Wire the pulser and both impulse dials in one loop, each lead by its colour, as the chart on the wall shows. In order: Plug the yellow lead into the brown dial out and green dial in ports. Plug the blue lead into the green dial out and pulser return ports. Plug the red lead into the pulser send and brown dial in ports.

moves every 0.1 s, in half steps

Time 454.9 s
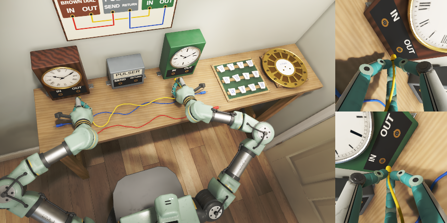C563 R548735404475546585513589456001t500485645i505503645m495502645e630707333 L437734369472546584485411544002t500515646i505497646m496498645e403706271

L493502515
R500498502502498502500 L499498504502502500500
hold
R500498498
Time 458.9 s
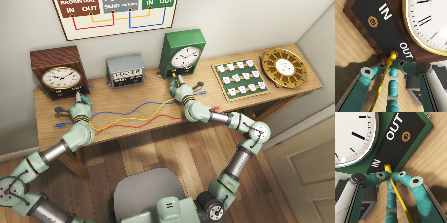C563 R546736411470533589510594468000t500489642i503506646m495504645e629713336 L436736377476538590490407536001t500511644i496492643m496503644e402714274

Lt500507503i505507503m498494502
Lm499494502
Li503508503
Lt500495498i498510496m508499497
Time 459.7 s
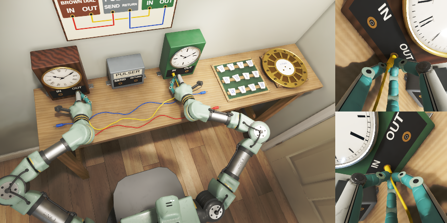C563 R545736411470533589510594468000t500490642i503507646m495504646e629714337 L436736378476538590490407536003t500514645i497493645m496505644e402714274

Li484517484m521505486
hold
hold
Lt500497499i500509498m506496499
Lt500490495i492513492m514501493
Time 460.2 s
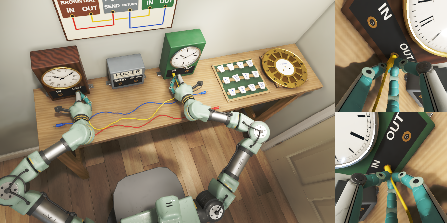C563 R545736411470533589510594468000t500490642i503507646m495504646e629714337 L436737378476538590490407536003t500515646i498493645m495504644e402714274

Lt500484491i484518484m521505486
Lt500483491
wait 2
L492500499
L492498499
L489496502
L489496506
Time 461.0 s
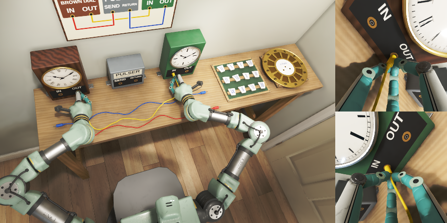C563 R545736411470533589510594468000t500490642i503507646m495504646e629714337 L436736378476538589490407537003t500514646i496493645m496505644e402714274

L488496510
L487496514
L485496516
L481498515
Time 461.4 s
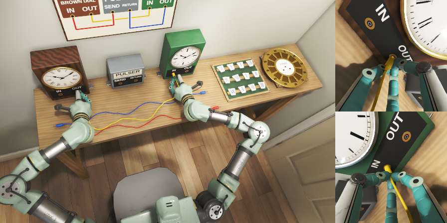C563 R545736411470533589510594468000t500490642i503507646m495504646e629714337 L436736379476538589490408537004t500514645i494492644m496505643e402714275

L484502511
L486504512
L488502510
L490500511
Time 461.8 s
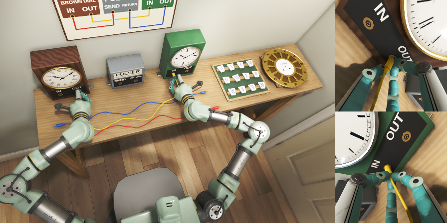C563 R545736411470533589510594468000t500490642i503507646m495504646e629714337 L435736380476538589490407537004t500514645i494492644m496505643e402714276

hold
L487498506
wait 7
L489498504t500485492i488519486m519504487
L493498503t500486493i489518488m518504489
L498498500t500487494i490518489m517503490
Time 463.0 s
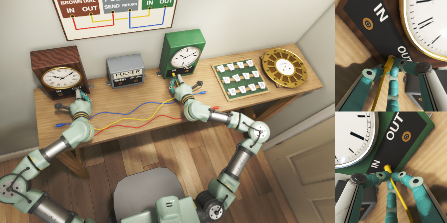C563 R545736411470533589510594468000t500490642i503507646m495504646e629714337 L435736380476538589490408537004t500514645i494491644m496505643e402714276

L500498498t500488494i491517490
Lm516502491
Li491517490
Lt500488494
L498498500i492517490m515502492
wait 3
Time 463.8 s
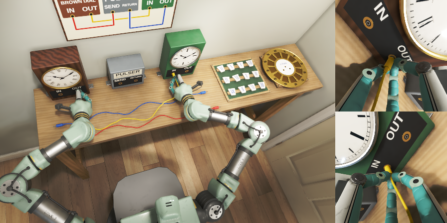C563 R545736411470533589510594468000t500490642i503507646m495505646e629714337 L436736380476538589490407537004t500514646i495491644m496505644e403714276

Lt500492496i494512494m512500494
Lt500506500i505497503m497492503
Li506496504
Lt500507500i508496504
Lt500509502i505499503
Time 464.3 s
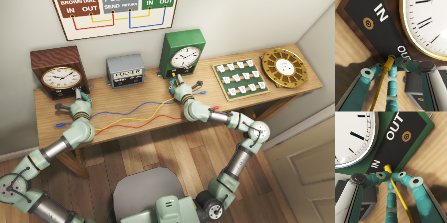C563 R545736411470533589510594468000t500490642i503507646m495504646e629714337 L436736380476538589490407537010t500519645i500486648m494499646e403714276

Lt500509502i500501501m499497501
Lt500510501i498502499
Lt500510501
Lt500510502i497502499
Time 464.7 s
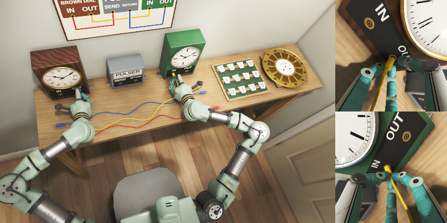C563 R545736411470533589510594468000t500490642i503507646m495504646e629714337 L436736380476538589490408537014t500524645i501487649m493497647e403714276

Lt500509503
Lt500506504
Lt500502503
Lt500500503
hold
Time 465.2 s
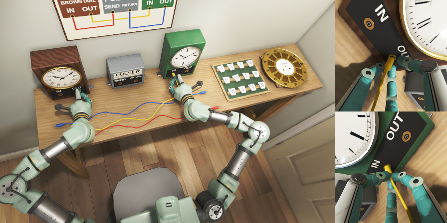C563 R545736411470533589510594468000t500490642i503507646m495504646e629714337 L436736379476538589490407536013t500522646i501486649m492497647e402714276

hold
Lt500504502
Lt500507502
L499506504t500509501
L498508500500498500500t500508500
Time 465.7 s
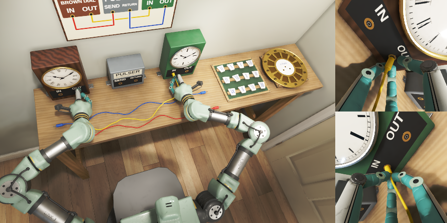C563 R545736411470533589510594468000t500490642i503507646m495504646e629714337 L436736379475538589490407536014t500523646i501486649m492497647e402714276

L497508493500496500500t500507500
L496504485502494500500t500506501
L495500483502494500500t500502501
L497496483t500498500i502503499
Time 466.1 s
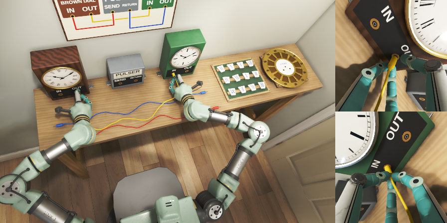C563 R545736411470533589510594468000t500490642i503507646m495505646e629714337 L435737377473537589489407535018t500529647i500487649m492497647e402714275

Lt500496500i507504501
Li507504501
Lt500498500i505505500m503499498
Lm505500497
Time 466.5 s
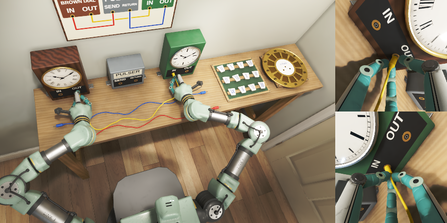C563 R545736411470533589510594468000t500490642i503507646m495504646e629714337 L435736376472537589489407535015t500525647i507492650m491495647e402714274

Lt500499500m506500497
Li501502499m507501497
Lt500495500i495506497m500501500
Lt500495500m499501500
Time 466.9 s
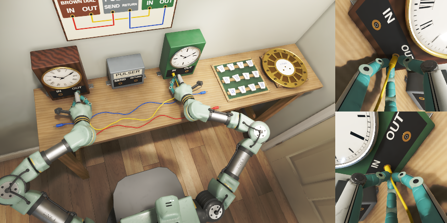C563 R545736411470533589510594468000t500490642i503507646m495505646e629714337 L435736376472537589489407535012t500522647i508493649m493495647e402714274

Lt500495500i496505497
Lt500495500i497504498
Lt500495500
Lt500498499i494506496m504503498
L500498500t500495497i489509493m509505495
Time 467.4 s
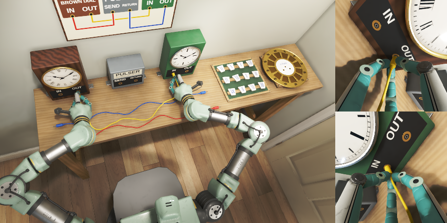C563 R545736411470533589510594468000t500490642i503507646m495505646e629714337 L435736376472537589489407535009t500518647i507494649m491495647e402714274

Lt500492496i485511490m512507493
Lt500494497i489508493m508505495
hold
Li491508494m507504496
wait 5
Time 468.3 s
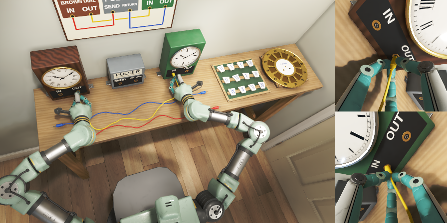C563 R545736411470533589510594468000t500490642i503507646m495505646e629714337 L435736376472537589489407535007t500518646i505495648m493496646e402714274

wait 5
L500498502
hold
hold
hold
L497498504
L497498508t500491496i487511490m512506493
L494498511t500488494i483513487m515508490
L493500515t500486494i481515485m518510488e505496505
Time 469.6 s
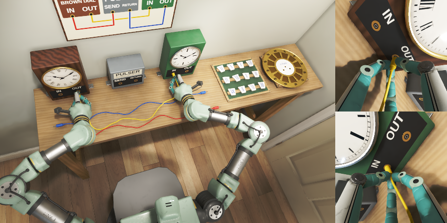C563 R545736411470533589510594468000t500490642i503507646m495504646e629714337 L435736377472537589489407535006t500517645i504494647m494494646e402714275

L493500519t500485493i480516484m519512486
L490500521t500484492i478518481m521514484
L490500525t500485493
L489502527t500486493i477518481
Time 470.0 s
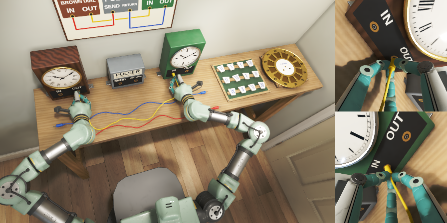C563 R545736411470533589510594468000t500490642i503507646m495504646e629714337 L434736378473536589489407535006t500514644i504493647m494493646e402713275

L489502527
L489504529
L490504525
hold
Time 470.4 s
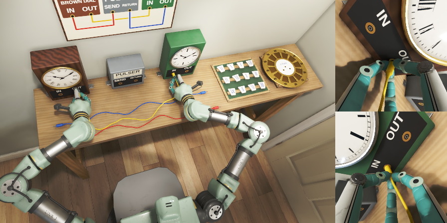C563 R545736411470533589510594468000t500490642i503507646m495505646e629714337 L434736381473536589489407535006t500513643i504492648m493493646e403714276

hold
hold
hold
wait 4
Lt500492497i480519483m519512487
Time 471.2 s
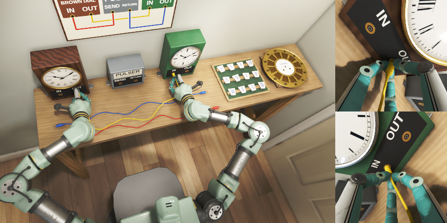C563 R545736411470533589510594468000t500490642i503507646m495504646e629714337 L434736381473536589489407534006t500513643i504491648m493493647e403714276

Lt500509500i502503499m500502500
Lt500507499
Lt500507498
Lt500511501
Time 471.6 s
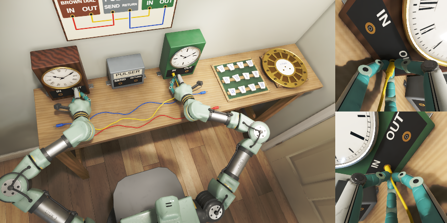C563 R545736411470533589510594468000t500490642i503507646m495505646e629714337 L434736381473537589489407535009t500516640i506491648m492493647e403714277

L495500505500498500500t500511504m502502499
Lt500508506
hold
Lt500497504
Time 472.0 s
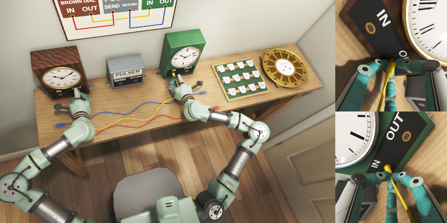C563 R545736411470533589510594468000t500490642i503507646m495505646e629714337 L434736381472536589489407534011t500518640i507491648m492493647e403714277

Lt500496503i500503499m501502499
Lt500496503i500503499
Lt500501504m501503499
Lt500506504i500503499m501503500
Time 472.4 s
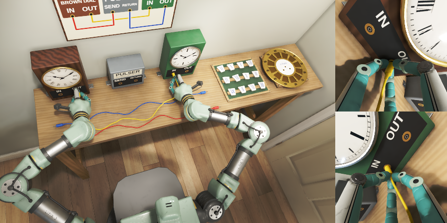C563 R545736411470533589510594468000t500490642i503507646m495504646e629714337 L433735381472536589489407534009t500512642i508490648m491491648e403714277

Lt500512504i500503499m501503500
hold
L495506505t500508500
L495506503t500509500i500502499
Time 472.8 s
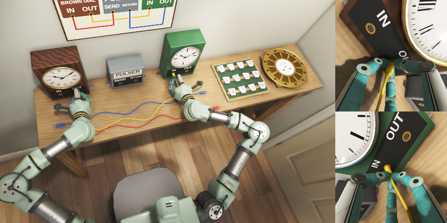C563 R545736411470533589510594468000t500490642i503507646m495504646e629714337 L434736381472536589489407534010t500515642i509492648m490493648e403714277

L496508497t500509500m501501500
L500508490t500510501
L501506482498500500500t500507503i501502500m500501500
L506504477t500503504
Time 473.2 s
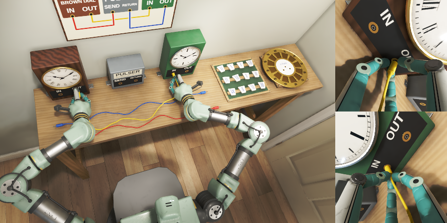C563 R545736411470533589510594468000t500490642i503507646m495505646e629714337 L434737380472536589489407534015t500524642i510494647m491494648e403714276

L506500477498500500500t500498504i501501500
L505496483
Lt500499502
L501496496t500501501
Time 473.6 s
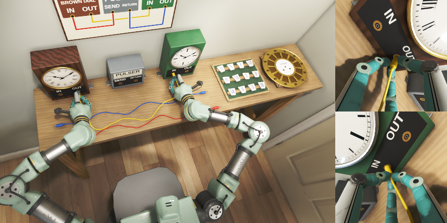C563 R545736411470533589510594468000t500490642i503507646m495505646e629714337 L434737376472537589489407535014t500523646i510495647m491494648e402713274

Lt500501500m500501500
hold
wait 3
L498502502m500502500
hold
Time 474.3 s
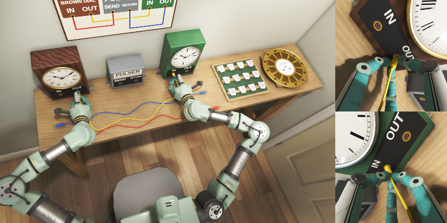C563 R545736411470533589510594468000t500490642i503507646m495505646e629714337 L435737376472537589489407535016t500524646i510495647m490495649e402713274

hold
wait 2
Lt500496500i498500499m502500497
hold
Lt500496500
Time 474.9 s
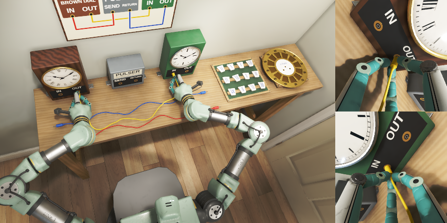C563 R545736411470533589510594468000t500490642i503507646m495505646e629714337 L434737376472537589488407535013t500521646i509495647m490495647e402713274

Lt500496500m501500499
Lt500499499i497502498m505502498
Lt500497498i494504497m508505496
hold
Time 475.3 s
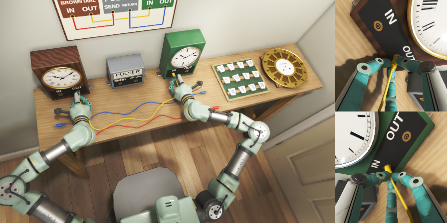C563 R545736411470533589510594468000t500490642i503507646m495505646e629714337 L434737376472537589488407535010t500520646i508496646m492495647e402713274

Lt500496498i494503497m507505496
Lt500495498m507505496
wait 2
L497498504t500492497i490505494m511507493
L496498510t500489495i487507491m515510490
L496498513t500489495i487507491
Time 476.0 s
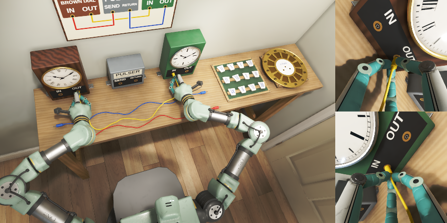C563 R545736411470533589510594468000t500490642i503507646m495505646e629714337 L434737377472537589488407535007t500518645i506496645m493495646e402713274

L493500519t500489495i486508491m516511489
L492500523t500488495i485509490m517513487
L492500525t500487494i484512488m518516485
L491502527i484513487m518517484
